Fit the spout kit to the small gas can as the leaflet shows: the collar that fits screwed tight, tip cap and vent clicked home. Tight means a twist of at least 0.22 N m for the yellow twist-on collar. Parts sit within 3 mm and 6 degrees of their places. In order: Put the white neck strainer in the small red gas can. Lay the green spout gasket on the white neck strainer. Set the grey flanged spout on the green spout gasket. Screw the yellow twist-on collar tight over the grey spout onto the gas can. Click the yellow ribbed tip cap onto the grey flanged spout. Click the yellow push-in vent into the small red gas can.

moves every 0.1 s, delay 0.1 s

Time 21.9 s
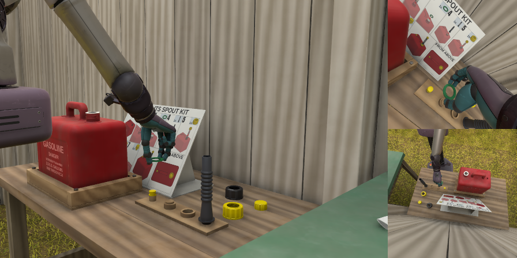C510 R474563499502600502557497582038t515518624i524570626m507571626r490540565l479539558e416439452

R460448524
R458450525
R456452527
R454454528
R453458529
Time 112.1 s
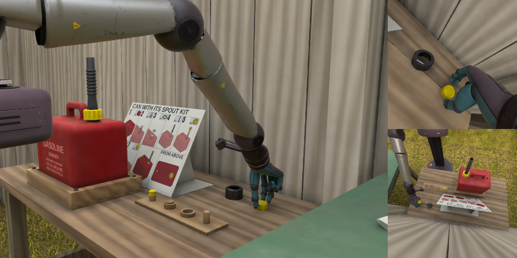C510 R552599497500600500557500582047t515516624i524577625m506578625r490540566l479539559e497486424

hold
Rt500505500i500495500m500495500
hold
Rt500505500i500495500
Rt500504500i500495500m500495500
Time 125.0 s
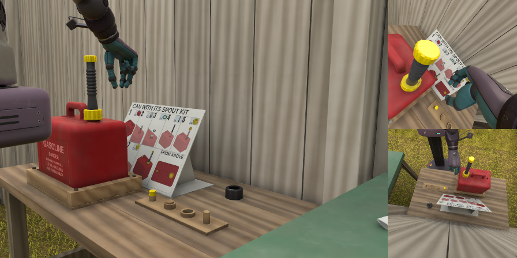C510 R450521515503600499539500592032t515524624i523570625m506570625r490541566l479539560e420413426

R528561486500491498500
R527561486500491498500
R526562487500492498500
R525563487500492498500
R524563488499491498500
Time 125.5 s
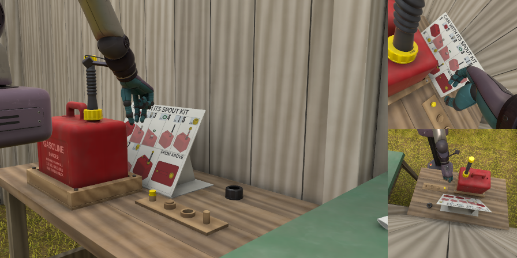C510 R462547510506600499527500596032t515523624i523570625m506571626r490541566l479539560e438424437

R522564489499491498500
R520564490500491498500
R516563491500492498500
R513559493500494498500
R508548495500496499500
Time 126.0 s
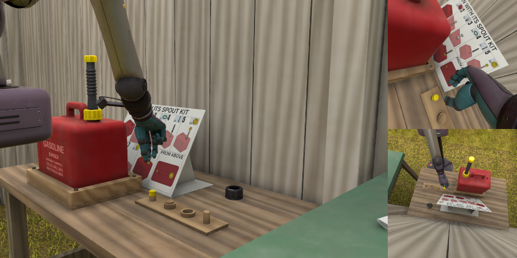C510 R471573506509600498515500599032t515523624i523570625m506571626r490541566l479539560e454442448

R505536496
R503521497
hold
hold
hold
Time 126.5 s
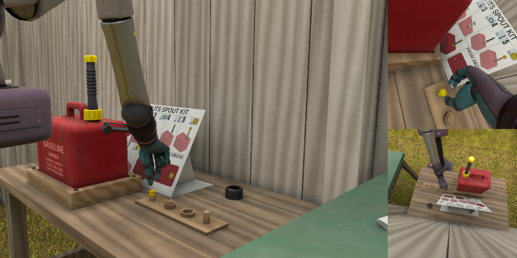C510 R473585506510599499512500599032t515523624i523570625m506571626r490541566l479539560e457450451

hold
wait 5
R500505499
R500510499
R500516499
R500517499
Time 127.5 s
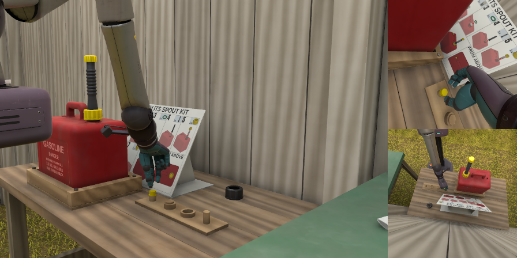C510 R472588505510599498512500599032t515523624i523570625m506571626r490541566l479539560e457453452

R500516499
R500514499
R500509499
hold
hold
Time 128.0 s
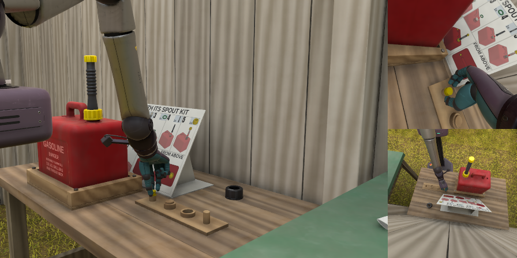C510 R472594506510599499512500599032t515523624i523570625m506571626r490541566l479539560e457458454

Rt500506500i500496500m500494500
hold
Ri500496500m500494500
Rt500505500i500496500m500494500
Rt500499500i500496500m500494500
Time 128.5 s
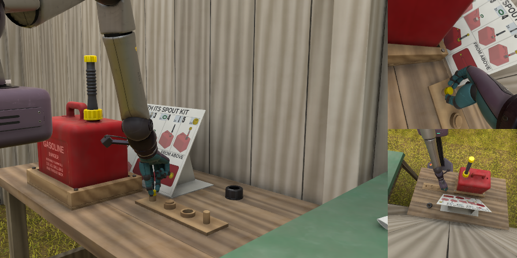C510 R472594505510599499512500599021t515529625i523565625m506564626r490541566l479539560e457458454

Rt500499500i500496501m500494500
Ri500496500m500494499
Ri500495500m500494500
Ri500494500m500499500
Ri500495500
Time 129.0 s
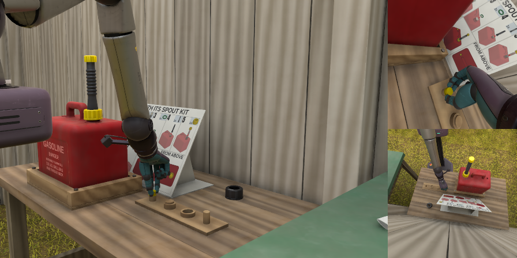C510 R472594506510599499512500599017t515527625i524559626m506557626r490541566l479539560e457458454

Rt500506499i500498499m500496498
Rt501513497i499496498m500492497r500500498l500500498
Rt501517495i499494497m499491496r500500497l501500497
hold
Ri498492498r500500497l501501497
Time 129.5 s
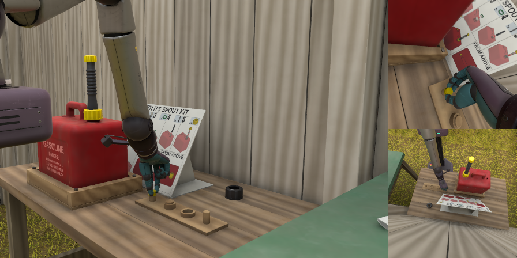C510 R472594505510599499512500599013t516529624i524558625m506556625r490541564l479539557e457458454

Ri498492497m500492496r500500497
Rl500500498
Rr500500497l500500498
hold
R500494499m500492497r500500497l500501498
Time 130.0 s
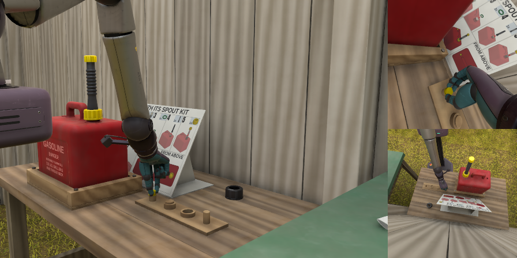C510 R472594506510599499512500599013t515529624i524558625m506555625r490541560l479540554e457458454

R499485498
R495473495
R488461491r499501498l500501498
R481451487
R475443484
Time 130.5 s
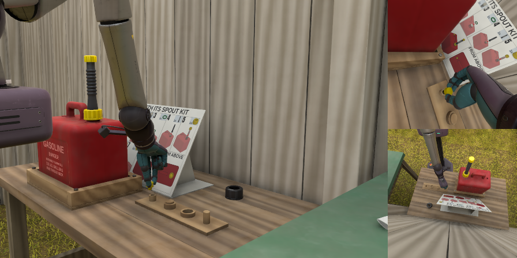C510 R469583503510599499513500599013t516529624i524558625m507555626r490541557l478541551e454447451

R470439483t501517495i498491497m499491496r500502499
R466439483t501519494m499490495
R461440486t501521494i498490497
R457442488i498490496m499490495
R453445491
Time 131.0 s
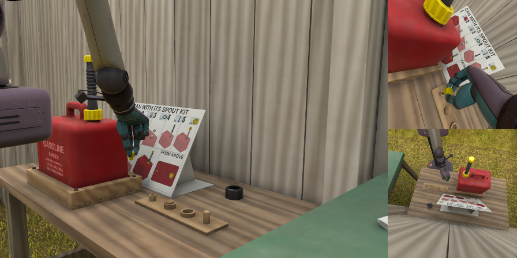C510 R455558497510599499512500599012t516529624i524558626m507555626r490543556l478542551e439425439

R450448494i498489496
R447451498
R444454502
R441458505
R439462509
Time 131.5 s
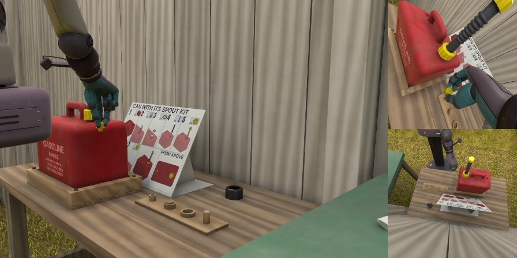C510 R433538496510599499512500599012t516529624i524558625m507555626r490543556l478542551e415412424

R438465513t500515496i498492497m499492496
R437469518
R436473523
R436478528
R438483533
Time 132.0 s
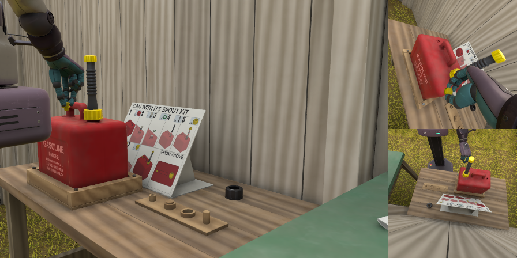C510 R408526504510599498513500599013t515529625i524558625m506555626r490543556l478542551e390413414

R441488538
R447493545
R454498552
R463503558
R474508563
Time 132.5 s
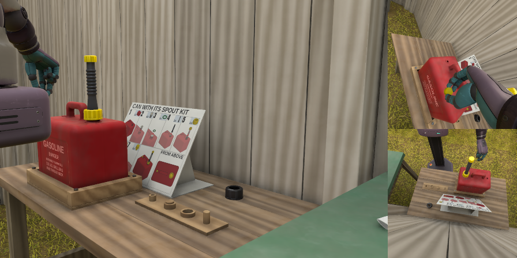C510 R386523522511599498512500599013t515529625i524558625m506555626r490543556l478542551e376425420

R487511566t501518495
R500513567t501520494i498491497m500491496
R512514565t501521493i498490496m499490495
R522514561
R526513552i498489496m499490495
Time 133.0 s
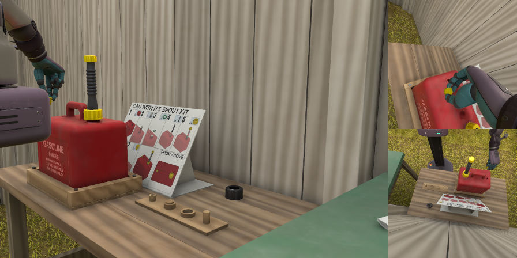C510 R384529550511599498512501599012t515530624i524558625m506555626r490543556l478542551e378443441

R525510539
R518506525
Rt501517494i497490496m500492496
Rt500514496i498492497m500493497
R501499500i498492497
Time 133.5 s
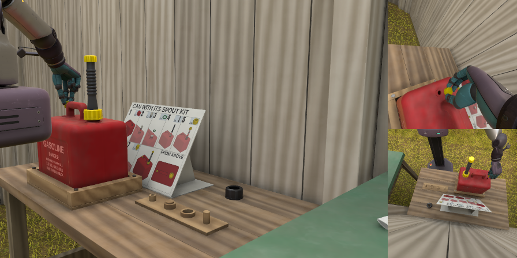C510 R390532561510599498512500599013t515529624i524558625m507555626r490543556l478542551e385451450

R501499499501500500500t501515496
hold
hold
hold
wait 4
R498505498501500499500
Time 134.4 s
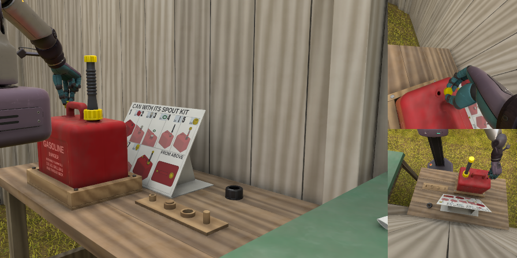C510 R390532561510599499512500599013t515529624i524558625m507555626r490543556l478542551e385451450

R496510497502500498500
R495514497503500498500
R496512497502500498500
R499511498
R500510498
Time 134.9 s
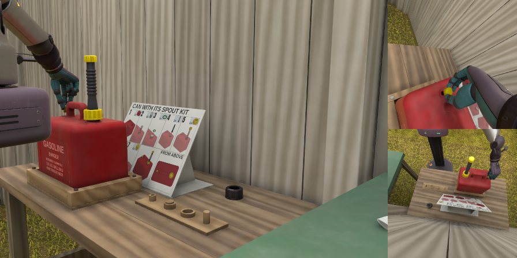C510 R389537561512599501512497599013t515529624i524558625m507555626r490543556l478542551e382454449

R500509499
R500508499
hold
hold
hold
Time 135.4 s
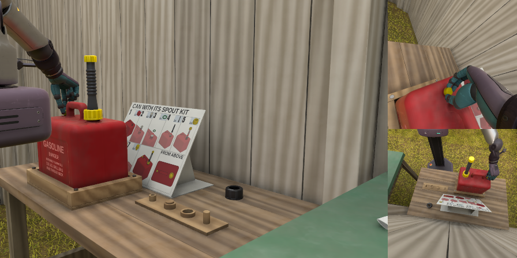C510 R389540561513599501512497599013t515529624i524558625m507555626r490543556l478542551e382455450

hold
R500502498
R500505498
R500507498
R500507499
R500507498t502518495i498492497m499492496
